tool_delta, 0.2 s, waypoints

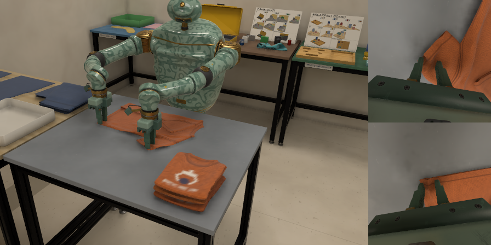R -350 672 1320, 1 100 0, 41 -1 91, 25. L -117 671 1123, 0 100 0, 41 0 91, 29. Base. Camera 686, 1 45 89, 100 -3 0

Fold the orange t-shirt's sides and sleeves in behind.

R500500503500500500499 L500500503500500500505 B500500500
